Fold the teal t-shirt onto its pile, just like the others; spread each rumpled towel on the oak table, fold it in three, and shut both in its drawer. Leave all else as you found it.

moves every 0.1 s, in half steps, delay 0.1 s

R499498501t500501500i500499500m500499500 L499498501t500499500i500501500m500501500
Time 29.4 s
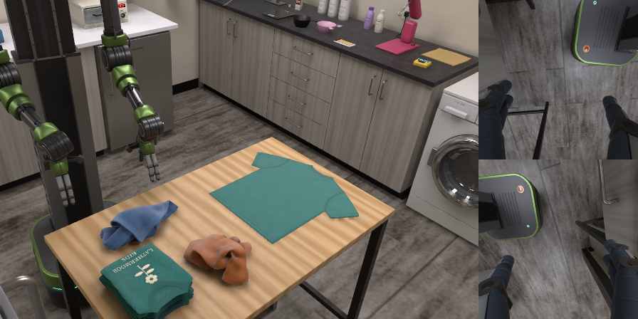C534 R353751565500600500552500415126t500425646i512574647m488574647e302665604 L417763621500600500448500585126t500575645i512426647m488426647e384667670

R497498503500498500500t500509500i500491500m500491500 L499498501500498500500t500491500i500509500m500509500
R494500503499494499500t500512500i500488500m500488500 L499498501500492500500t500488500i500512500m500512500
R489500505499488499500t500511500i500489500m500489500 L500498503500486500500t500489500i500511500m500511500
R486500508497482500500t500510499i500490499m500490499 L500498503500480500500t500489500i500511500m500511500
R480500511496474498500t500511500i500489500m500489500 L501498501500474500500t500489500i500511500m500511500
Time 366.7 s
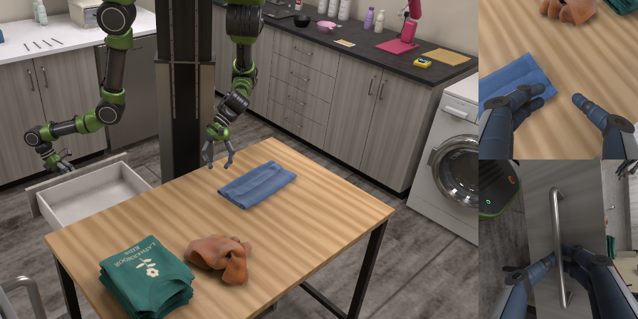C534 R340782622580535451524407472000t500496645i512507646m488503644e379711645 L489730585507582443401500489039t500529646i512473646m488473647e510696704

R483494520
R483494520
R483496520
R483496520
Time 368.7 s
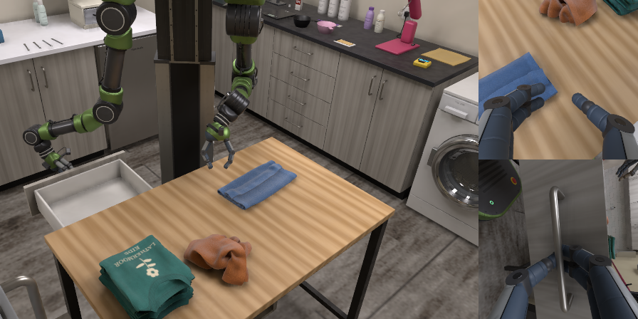C534 R338782624580536451524407472000t500498644i512505646m488503645e377711646 L488730585507582443401500489039t500529646i512473646m488473647e510696704

R499498502t500514492m500492496
hold
R502498501t500513492m500493496
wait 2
Rt500512492i500490495m500493496
Rt500510493i500491496m500494497
R497496503t500501498i500497499m500501500 L502496492497498501500
R492492506t500492501i500504501m500507502 L503492478491498501500
R492492506t500484502i500513502m500516503 L502488463487496502500
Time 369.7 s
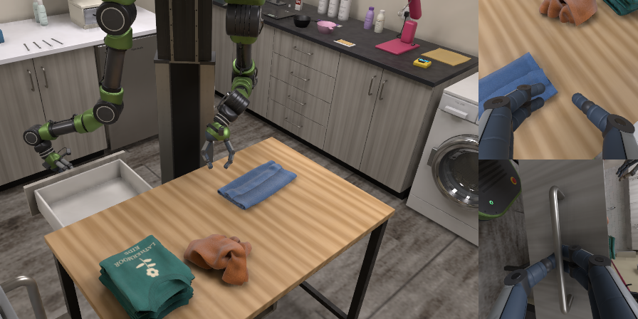C534 R339782624580536451524407472000t500497643i512504645m488503644e377711646 L488730585507582443401500489039t500529646i512473646m488473647e510696704

Rt500476502i500522501m500524503 L500486454484494503500
R497496503t500476501i500526500m500521502 L499484451484494505500
Rt500485500i500515500m500513500 L499482451483494507500
R497496501t500495500i500506500 L499478451480494508500
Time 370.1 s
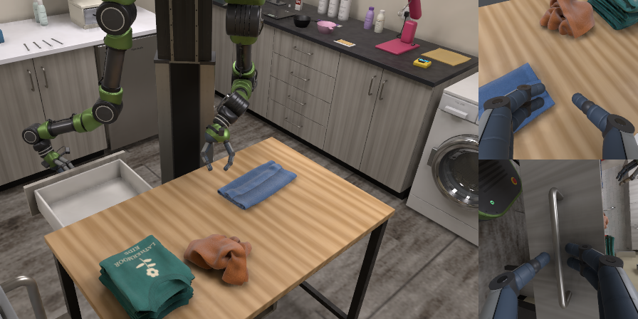C534 R337781625580536451525407472030t500476646i512522647m488523647e376711646 L488728578507577437401498486039t500529646i512473646m488473647e509698701

R495496503i500499500 L497476453480494508500
R487494506i500498500 L497476453480494508500
R479490512t500501500 L497476453480494508500
R470486515m500499500 L499474453480494510500
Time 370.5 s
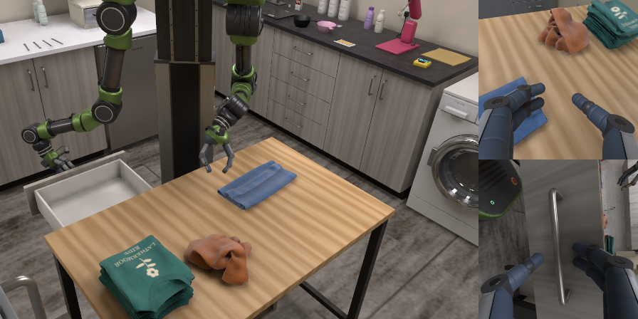C534 R337781625580536451524407472041t500470646i512528647m488528647e375710646 L488724570506571430402492483039t500529646i512473646m488473647e509700697

R465482518501500503500t500501500 L499472453480494510500
R468482519 L500472456480494510500
R475482519500500500500t500501500 L500472456479494512500
R484480516500498500500 L500470456479492512500
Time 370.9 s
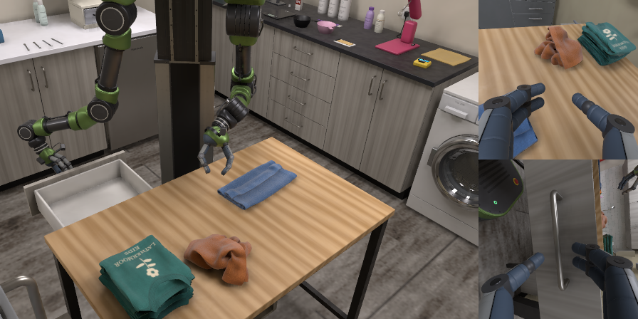C534 R331779628579536451525407472039t500471645i512528647m488528647e371709647 L487720563505563423403485481039t500529646i512473646m488473647e509702694

R492478512500496500500 L502470456479492514500
R491470508502494507500 L501468458480490517500
R490458505502494513500 L501466458479490520500
R486442504502492520500 L503464459480488523500
